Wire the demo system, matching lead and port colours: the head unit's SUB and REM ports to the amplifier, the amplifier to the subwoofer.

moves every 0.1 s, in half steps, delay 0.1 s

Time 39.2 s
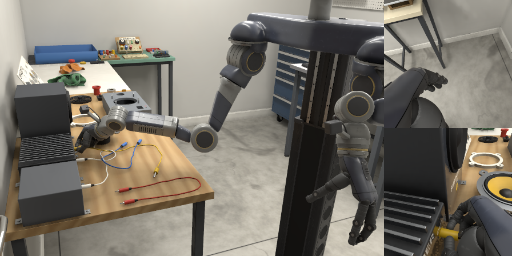C522 R395646540441578478465500594001t514536605i518560609m507545563r490543556l478541551e511623524 L576614403455589504445469577096t515512623i521394624m504394625r487393622l472396602e657563404

hold
Ri507470476
R490498494t508524483i507472478m500500501l500500501
R500500500t506513493i504484489m500499505r500498503
R505500503500498500500t505498501i501499497m500500506r500499505l501498505
Rt504494503i500504499m500498508r500498508l501498507 L500500502
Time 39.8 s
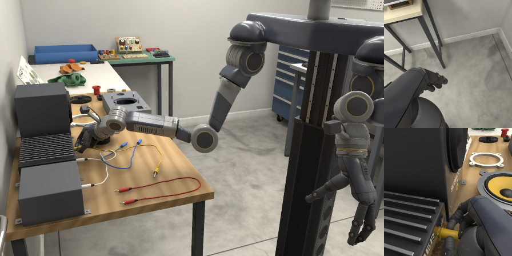C522 R395646540441577478465500594001t514536605i518560609m507545565r490542557l478541552e512623524 L575614403456590504444469577096t515512623i521394624m504394625r487393622l472396602e657563404

R514486497t503493503i499504499m499499507r500499507
R529466493t501496501i500502500r500499507l501499504
R549456480500498500500t500496499i500504499r500500504l500500502
R570458460i500503499r500500501l500500501
R584468446500498500500t499498499i499502500r500500499
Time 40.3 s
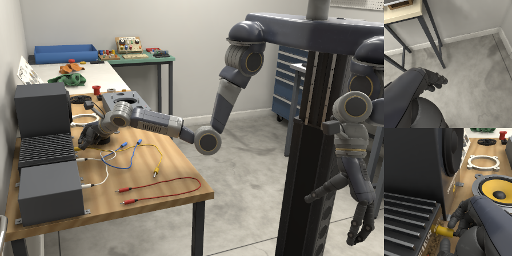C522 R401640538441577477464500593009t518529607i518565608m506543574r490540567l479539559e516625524 L575614403456590504444469577096t515512623i521394624m504394625r487393622l472396602e657564404

R586476440
R587486435500498500500i500499500
R586494433498498500500
R585500434498498500500
R584504434500498500500
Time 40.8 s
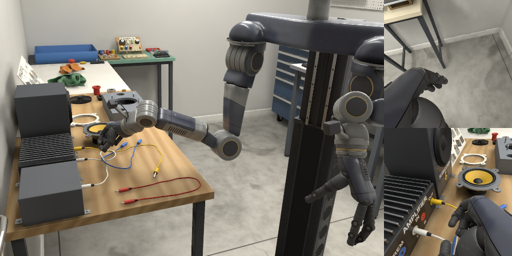C522 R424634521441577476462500593012t517528606i517567608m506543574r490540567l478539560e532631528 L575614403456590504444469577096t515512623i521394624m504394625r487393622l472396602e657564404

R584508432
R584512430500498500500
R582518430
R580524431500498500500
R565532438
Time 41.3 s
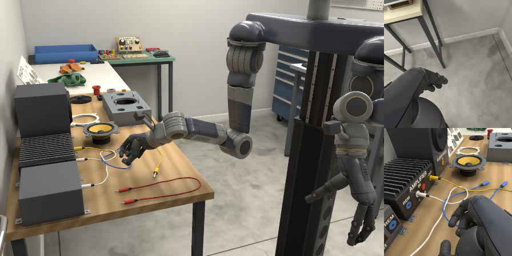C522 R446637502441577475461500592012t517528606i517566608m506543574r490540567l478539560e541632535 L575614403456590504444469577096t515512623i521394624m504394625r487393622l472396602e657563404

R544540454500498500500
R522534472
R508516490
hold
hold
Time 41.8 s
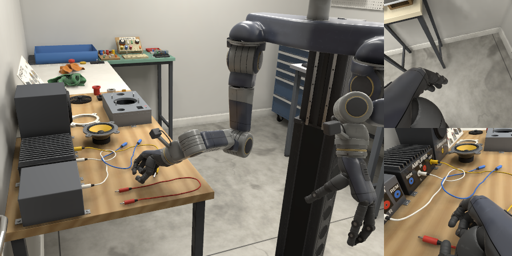C522 R457645491441576475460499592012t517528606i517566608m506543574r490540567l478539560e543633537 L575614403456590504444469577096t515512623i521394624m504394625r487393622l472396602e657564404

R499500502
R484508496501498496500
R470518489502498493500
R464528488502500491500
R466536488504500491500
R478532493504500491500
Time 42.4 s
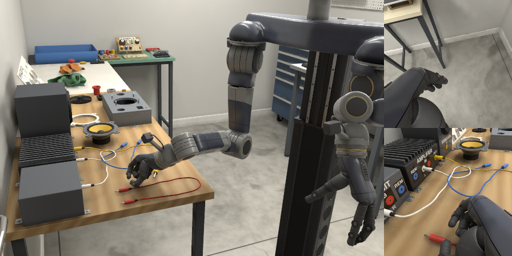C522 R451649489444579475459500591012t517528606i517566608m506543574r490540567l478539560e540632533 L575614403456590504444469577096t515512623i521394624m504394625r487393622l472396602e657564404

R491524498502500493500
R499514502501500496500
R501506504
hold
Rt500504500i500496500
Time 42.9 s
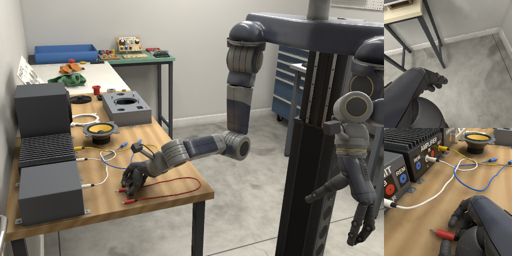C522 R448655488449583477459500591012t517528606i517566608m506543574r490540567l478539560e538632530 L575614403456589504444469577096t515512623i521394624m504394625r487393622l472396602e657564404

Rt500505500i500495500
R500500502
Ri501495500
Ri501495500
Rt501501500i501495500
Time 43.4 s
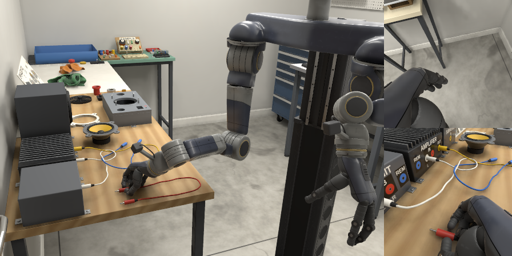C522 R449655488449583477459500591005t517532606i518562608m506543574r490540567l478539560e539632530 L575614403456590504444469577096t515512623i521394624m504394625r487393622l472396602e657564404

Rt500503500i500495500
Rt500503500i500495500
Rt500499499i500499499
Rt501504498i501495497m500500499r500501498l501500499
Rt501508496i502492495m501500497r500500497l501500497
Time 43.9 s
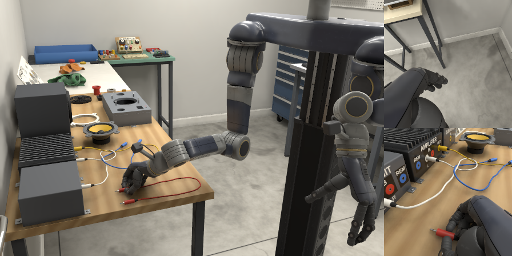C522 R449655488449583477459500591001t517534607i518556609m506543574r490540567l478539560e539632530 L575614403456590504444469577096t515512623i521394624m504394625r487393622l472396602e657564404

Rt501510496i502490495r500500497
R500496502m500500497r500500497l501500497
R497478503495500497500t500506497i500493496m500500497r500500497
R489460505488500493500t500504498i500495497m500500497r500500497l501500498
R463448507481502488500m500500497r500500497l500500498
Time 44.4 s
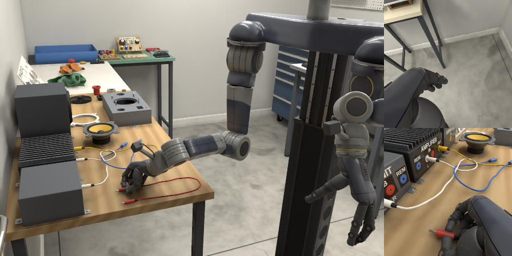C522 R448653488450583476459502591000t518534607i519556608m506543570r490540562l479539556e538631529 L575614403456590504444469577096t515512623i521394624m504394625r487393622l472396602e657564404

R435450506478502487500m500500497l500500498
R419472504478502487500m500500497r500501497l500501498
R414498501479502489500t501505498m500500497
R430510499479502489500t501506497i501494496m500501498r500501498l500501499
R454510497481502488500t501507497i501493496m500501498l500501499
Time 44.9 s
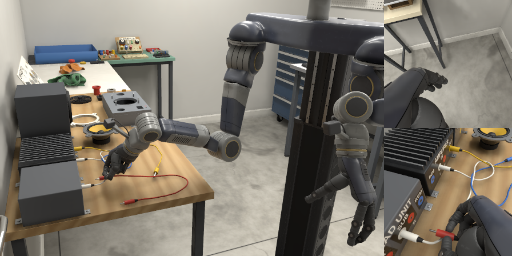C522 R432645487459582461462524590000t517534606i519556608m507543565r490540558l479540553e527627518 L575614403456590504444469577096t515512623i521394624m504394625r487393622l472396602e657564404

R479506499488502493500t501508496i502492495m500501499r500501499l500501499
Rm500501499r500501499l500501499
R500500502498500500500t501505498i501495497l500501499
Rt500505498r499501499
hold
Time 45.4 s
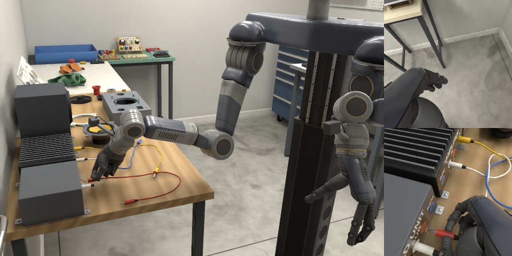C522 R425646486463580453465534587001t518534606i520556608m506545563r490542557l478542551e522624515 L575614403456589504444469577096t515512623i521394624m504394625r487393622l472396602e657564404

hold
hold
R498500500500504502500
R493500498500506502500
R489500497
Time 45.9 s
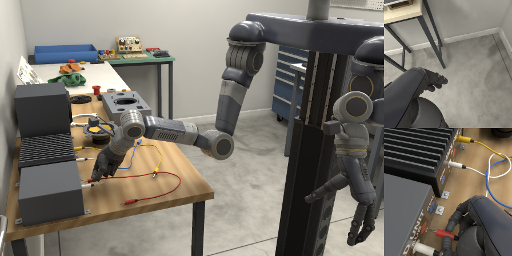C522 R425646487462580454466534588001t517534606i519556608m506545563r490542556l478542551e522624515 L575614403456590504444469577096t515512623i521394624m504394625r487393622l472396602e657564404

R489498497
R489500499
R489498499
hold
Ri501494497
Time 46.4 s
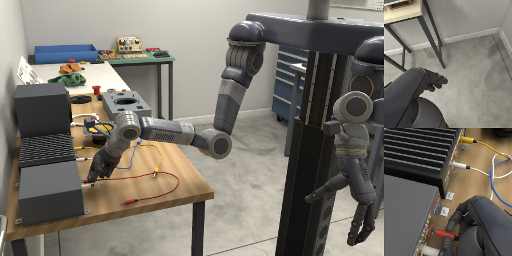C522 R422646485461580455467534588001t517534606i519556608m506545563r490542556l478542551e520622513 L575614403456590504444469577096t515512623i521394624m504394625r487393622l472396602e657564404

Rt501506497i501493496r500501500
Rt501505498i500495497
Rt501506498i501494497
Rt501505498
hold
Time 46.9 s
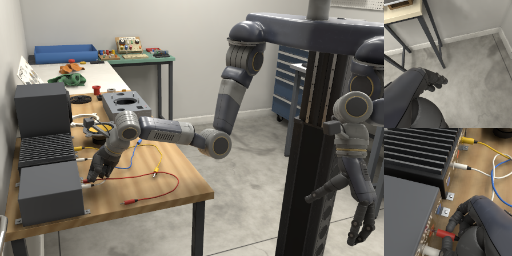C522 R422646485461580454467534588001t517534606i518556608m507545563r490543556l478542551e520622513 L575614403456590504444469577096t515512623i521394624m504394625r487393622l472396602e657564404

Rt502509496i502491495m500500501r500500501l501499501
R498500500t502513493i502487492
R496500499t503517491i503484489
R491498496t503519488i503481486r500500499
R486496493t504522486i503479483m500500499l500501499
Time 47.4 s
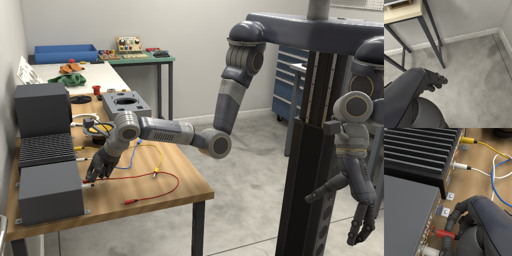C522 R422646485461580455467534588001t516535606i520556609m506545564r490543557l479541552e519622513 L575614403456590504444469577096t515512623i521394624m504394625r487393622l472396602e657564404

R484498494t505524484i505477481
R482498494t506527481i506475478
R480496493498500500500t507529478i507473475
R477498491
R479496491t507528479
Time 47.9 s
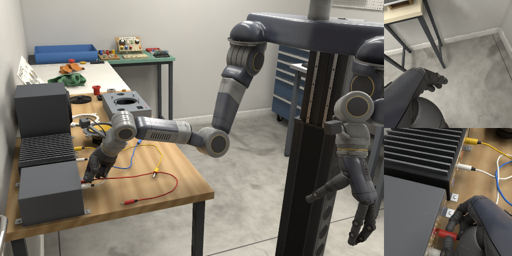C522 R419646484461580455467534588000t516536606i519556609m507545563r490543556l478542551e517620511 L575614403455589504445469577096t515512623i521394624m504394625r487393622l472396602e657564404

R482496494
hold
hold
hold
R483496496
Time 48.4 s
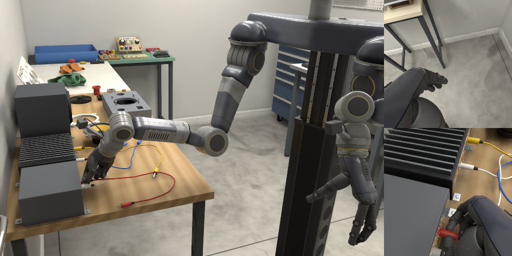C522 R418646483462581455468534588000t515536606i518557609m507545563r490543556l478542551e516619510 L576614403455589504445469577096t515512623i521394624m504394625r487393622l472396602e657564404

hold
R487496497t504518489i504481487
R498498500t501503498i501496498
R505498503t500499500i500501500
R505500503t500497500i500503500
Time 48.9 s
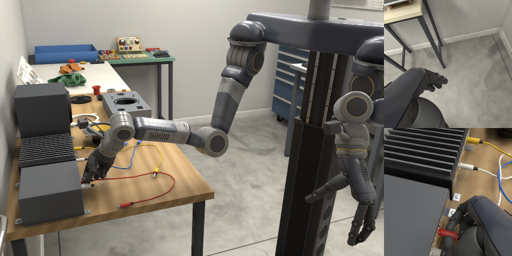C522 R418646483461580455467534588000t515536606i519557609m507545563r490543556l478542551e516620511 L575614403456590504444469577096t515512623i521394624m504394625r487393622l472396602e657564404

R509494504502498501500t500496501i499504500
R516476508506498507500t500494500i499507499m500500502r500499501l500499501
R533460508511496510500t501494500i499507499m500499505r500499504
R557456504511496512500m500498507l501498505
R577462493511496512500t502498501m500499507r500497504l500499503
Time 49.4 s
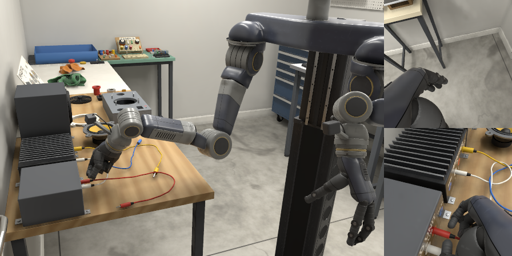C522 R423641485458580458464527589011t515528606i517565608m507544566r490542559l478541552e520622512 L575614403456590504444469577096t515512623i521394624m504394625r487393622l472396602e657564404

R586476483511496512500m500500506r500499505l500499502
R591490475511494512500r500499505l501498503
R592502471511494512500
R589510468511496512500m500500501
R584520467511496512500l500500502
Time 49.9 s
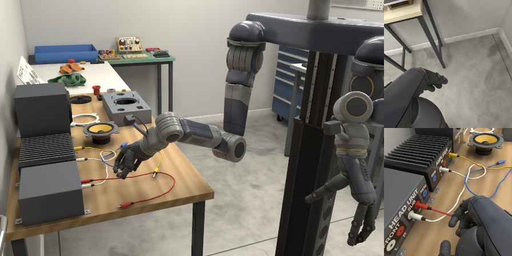C522 R447637479450579464457513589013t517527607i517567608m507544573r490540565l479538557e533629520 L575614403456590504444469577096t515512623i521394624m504394625r487393622l472396602e657563404

R572528468511496512500
R551536473511496512500
R529534483509496510500l500501501
R511518493
hold
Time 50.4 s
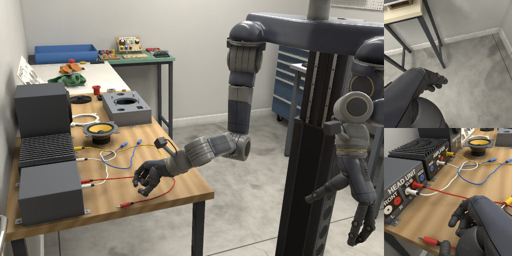C522 R461644471443576470453500588013t517527607i517567608m507543574r490540566l479539559e539631527 L575614403456590504444469577096t515512623i521394624m504394625r487393622l472396602e657564404

R500500502
hold
R494502500
R480512493503498495500
R468522487504498493500
R465532484504500493500
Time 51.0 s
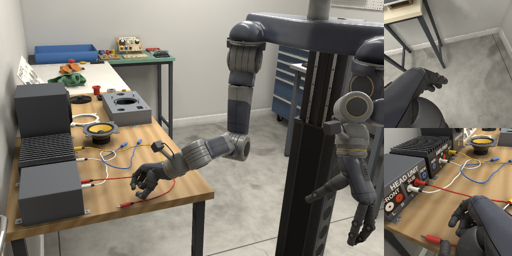C522 R459646470445578470453500588013t517527607i517567608m507543574r490540566l479539560e539631525 L575614403456589504444469577096t515512623i521394624m504394625r487393622l472396602e657564404

R472536486504500491500
R484532494504500491500
R494522500502500493500
R499510502
R499502502
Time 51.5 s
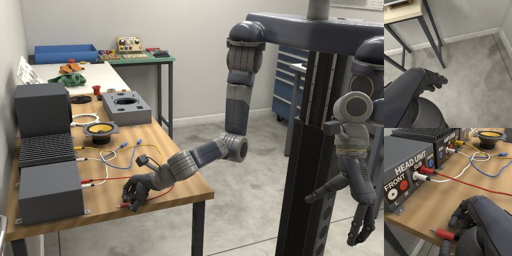C522 R453655467451583473453500588013t517527607i517567608m507543574r490540566l479539560e536629520 L575614403456590504444469577096t515512623i521394624m504394625r487393622l472396602e657564404

Rt500503500i500497500
R500500502t501505500i501495500
Ri501495500
Rt500503500i501495500
Ri501495500
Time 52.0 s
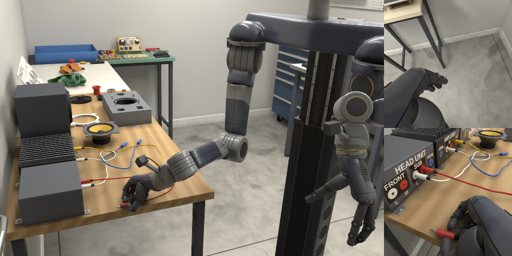C522 R453655467451583473453500588006t518532607i518562608m507543574r490540566l479539560e535629520 L575614403456590504444469577096t515512623i521394624m504394625r487393622l472396602e657564404

Rt499501500i500495500
Rt500502500i500495500
Rt500503500i500495500
Rt500501499i500498499
Rt501505497i501495497m500500498r500501499l500500499
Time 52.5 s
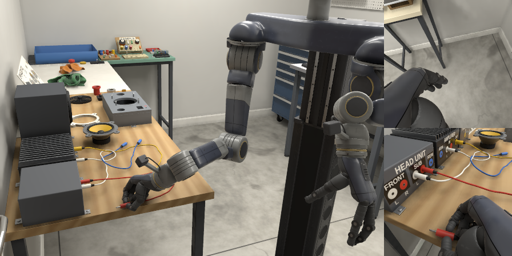C522 R453655467451583473453500588001t517534607i518556609m507543574r490540566l479539560e535629520 L575614403456589504444469577096t515512623i521394624m504394625r487393622l472396602e657564404

Rt501509495i502491495m500500497r500500497l501500497
Rt501510495i502490495m500500497
Rt501509496i502491495m500500497r500500497l501501497
R498484509t501506497i501493496m500500497r500500497l501500497
R494464516t500505498i500495497m500500497l500500498
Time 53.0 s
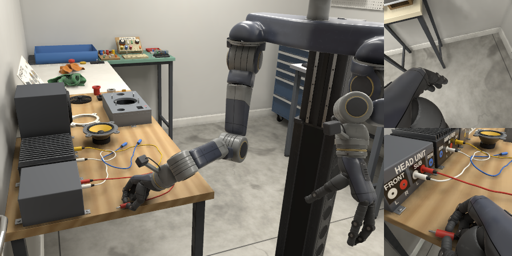C522 R453655467451583473453500588000t518534607i520555609m507544570r490540562l479540556e535629520 L575614403456589504444469577096t515512623i521394624m504394625r487393622l472396602e657564404

R482450535500502498500m500500497r500500497l500500498
R469446559m500500497l500501498
R460456578497502497500m500500497r500501498
R454468588497504497500
R450478591498504499500m500501498r500501499l500501499
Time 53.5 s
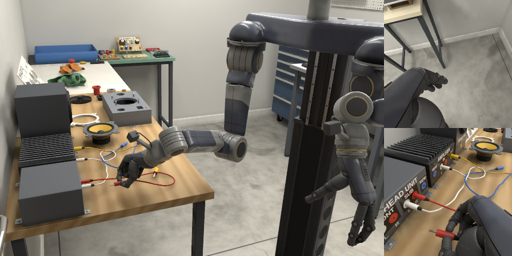C522 R446643481452584473454503589000t517534607i519555609m507544565r490540558l479540553e534629522 L575614403456589504445469577096t515512623i521394624m504394625r487393622l472396602e657564404

R450482591498504499500
R448490591497504497500
R446494590r499501499
R446498588498504499500
R446502588498504499500i501494497r500501499l500500499
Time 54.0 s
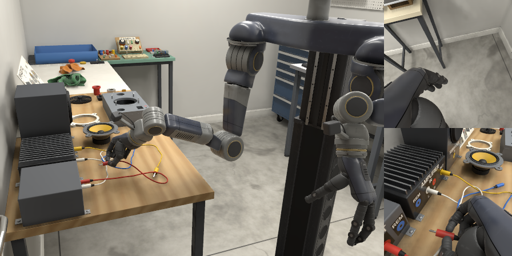C522 R432639505453584473457505590001t517534607i519555609m507545564r490541557l478541552e532630525 L575614403456589504444469577096t515512623i521394624m504394625r487393622l472396602e657564404

R441506587498504499500t501507497i501493496r500501499
R438510583498504499500
R436516576498504499500t501509496i502492495m500500499
R435520563498504499500t501509495i502491494r500501499l500501500
R446522540498504499500t501510495i502490494
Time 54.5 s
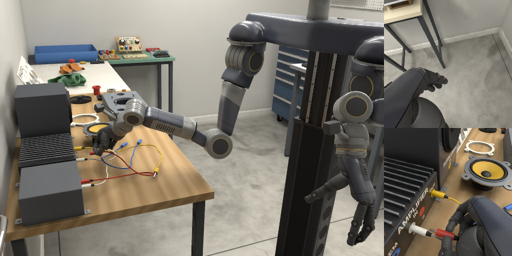C522 R415643527455585472460509591001t517534607i519555609m507545563r490542556l478541551e523628524 L575614403456590504444469577096t515512623i521394624m504394625r487393622l472396602e657564404

R459520518498504499500
R479512505500502498500
R494504501t501509495
Rt501506497i502493496m500501500
Rt501505498i501495497
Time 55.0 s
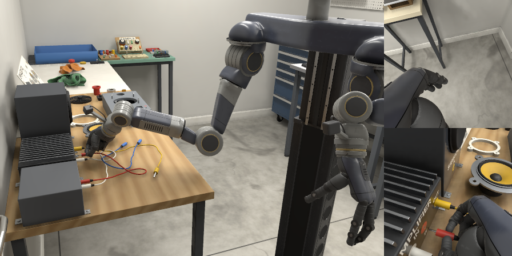C522 R407646531456585472462510592001t517534607i519555609m507545563r490543556l478542551e516625523 L575614403456590504444469577096t515512623i521394624m504394625r487393622l472396602e657564404

hold
Rm500500501
Rr500500501
hold
R498498499500502498500
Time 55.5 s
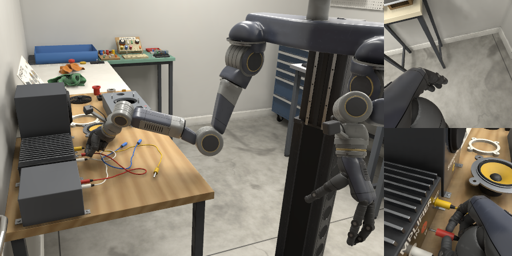C522 R407646531455585472462510592001t518534607i519555609m507545563r490543556l478542551e516625523 L575614403456590504444469577096t515512623i521394624m504394625r487393622l472396602e657564404

R493498498501504498500
R489500499501504498500
R489500499
R491500498
R491498496
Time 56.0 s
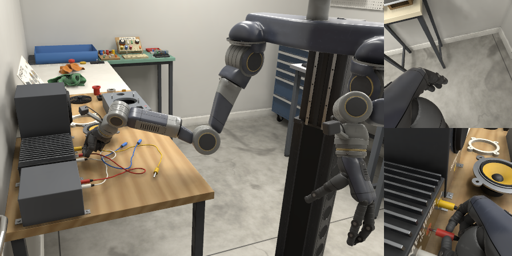C522 R405647530456586474465510593001t518534607i519555609m507545563r490543557l478542551e513623522 L575614403456590504444469577096t515512623i521394624m504394625r487393622l472396602e657564404

hold
Ri501494496l501499500
Rt501507497i502493496r500500499
Rt501508496i502492495m500500499
Rt501510495i502490494
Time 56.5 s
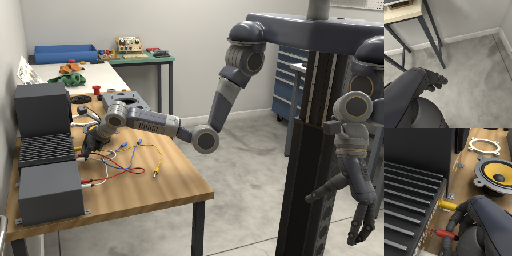C522 R404646530456586474465510593001t517534606i519556609m507545563r490543556l478541551e512622521 L575614403456590504444469577096t515512623i521394624m504394625r487393622l472396602e657564404

R498498499t502518490i503482488m500499501r500500501l500500501
Rt504527481i505475479
R493498496t505529478i506473476m500500501
R488500493i507473475m500500499r499500499l500500499
R484498492i507472475
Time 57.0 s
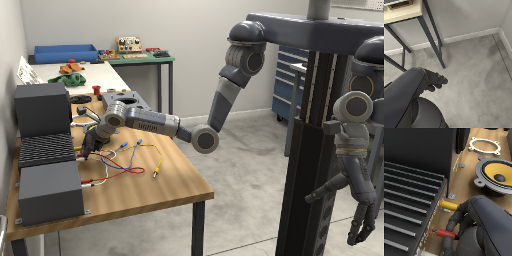C522 R404646529456586474465510593000t516536606i519556609m507545564r490543557l478541552e511622521 L575614403456589504445469577096t515512623i521394624m504394625r487393622l472396602e657564404

R484498492m500500499
R481496490t506527479
R479496489
R476498485
R471498484
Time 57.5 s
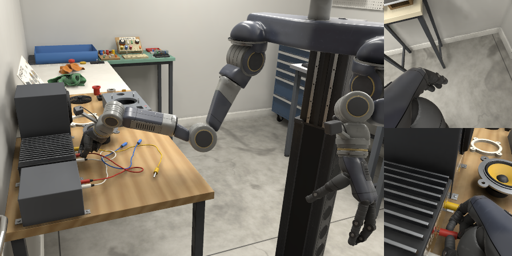C522 R402646528457587474465510593000t513538605i518557609m507545563r489543556l478541551e509620520 L576614403455589504445469577096t515512623i521394624m504394625r487393622l472396602e657564404

hold
hold
hold
hold
R495498495t508523484i506474480
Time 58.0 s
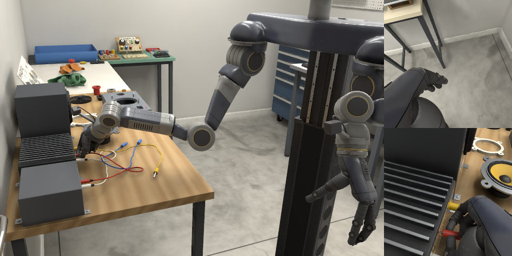C522 R400646528457586474466511593000t512538605i518557609m507545563r489543556l478541551e508619520 L576614403455589504445469577096t515512623i521394624m504394625r487393622l472396602e657564404

R502500501t504511494i503487493
R502500501t500499500i499500500
R504500501t500498500i500502500
R516502504t500497500i500503500
R528504512t499496499i499504499
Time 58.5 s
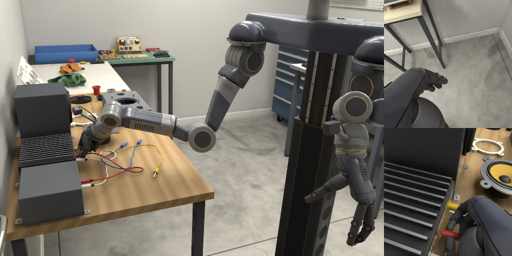C522 R401646528456586474465511593001t513536605i518559610m507545563r489543556l478541551e509620520 L575614403456590504444469577096t515512623i521394624m504394625r487393622l472396602e657564404

R534508514t501494501i500505499m500499504r500499502l500500502
R530510511t503494501i500503499m500498507r500498506l500499503
R518506506t504495502m500498507r500500505l501498506
R507502502t504497501m500500506r500499503
R502500501m499501504r500500502l500500503
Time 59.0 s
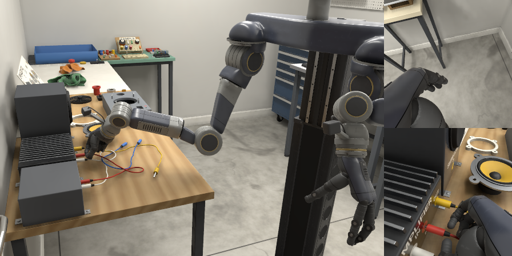C522 R407647531456586474465510593008t517530606i518563608m507542570r490542561l478540556e515624522 L575614403456590504444469577096t515512623i521394624m504394625r487393622l472396602e657564404

Rt501502501i500495500m499501504r500499505l501500503
Rt500504501
Rt500504500i501494499m500500501
Rt500504499i501494499
Ri501494500
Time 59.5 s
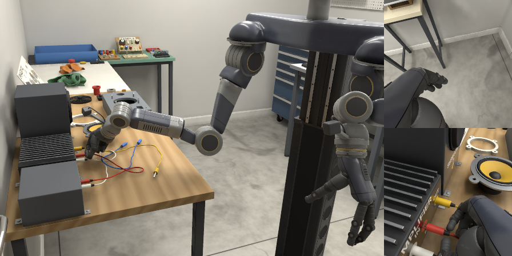C522 R407647530456586474464510593003t518532607i518558608m506543574r490540566l479539559e515624522 L575614403456590504444469577096t515512623i521394624m504394625r487393622l472396602e657563404

Rt500503500
Rt500503500i499500500
Rt500500499i500498499
Rt500502498i501495497m500500498r500500498l500500499
Rt501505497i502492496m500500497r500500497l500500497
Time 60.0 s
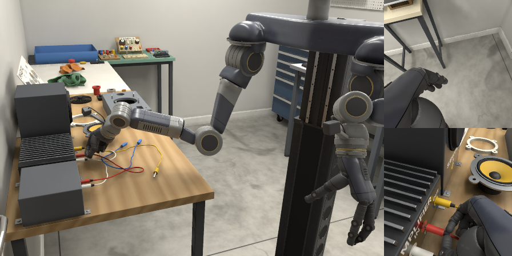C522 R407647531456586474465510593000t518535606i519554608m506543574r490540566l479539559e515624522 L575614403456590504444469577096t515512623i521394624m504394625r487393622l472396602e657564404

Rt501507496i502492495m500500497
Rt501507497i501492496m500500497r500500497l501500497
Rm500500497r500500497
Rt500507497m500500497l501501498
Rt500505498i501494497m500500497r500500497l500501498
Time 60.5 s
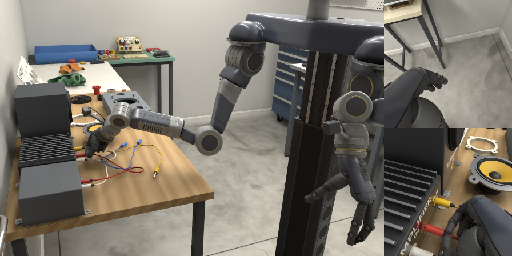C522 R407647531456586474465510593000t518536606i519552608m506543569r490540562l479539555e515624522 L575614403456590504444469577096t515512623i521394624m504394625r487393622l472396602e657564404

Rt501508497i502492496m500500497l500500498
R500500500t501515492i503486491r500501498l500501498
R498500499t503522485i504479483m500501498r500501498
R492496494t503527481i503475478m500501498l500501499
R488496493t505528478i506474475r500501498l500501499
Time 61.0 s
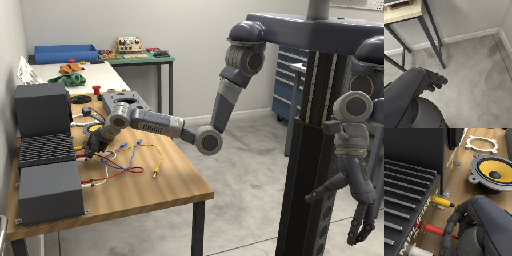C522 R407648531456586474465510593000t517537606i519552608m506544565r490541558l479541553e515624522 L575614403456590504444469577096t515512623i521394624m504394625r487393622l472396602e657564404

R485496489m500501498
R480496486t506528478l500500499
R476494485r500501499
R473494482
hold
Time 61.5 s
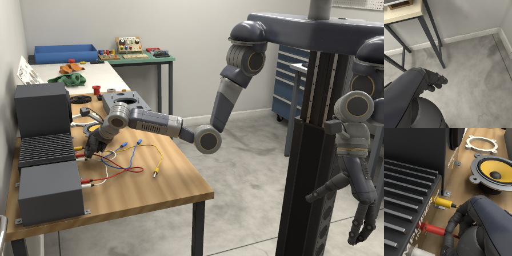C522 R406648530457586474466510593000t516538605i519553607m506545563r490542557l478542551e513623522 L576614404455589504445469577096t515512623i521394624m504394625r487393622l472396602e657564404

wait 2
Lm500501500
Li498500500m500515500r500508501l500501501
Li496500500m500547485r500538496l502520507
Li495500500m501555465r502563471l505552498
Lm502541453r502553450l507562471
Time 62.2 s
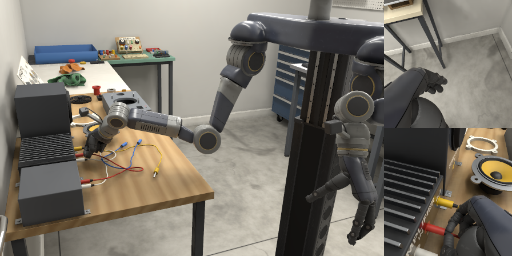C522 R406648530457587475466510593000t516539605i519553607m506545563r490543556l478542551e513623521 L576614404455589504445469577092t515512623i519394624m504415623r487408623l472401605e657564404

Li498500500m502517465r502525452l505540452
Lr501504474l502513464
Ll500500483
Lr500500498
R485496489t505524482i506475480m500500501 Lt500492501i500508501m500500499r500500498l500499497
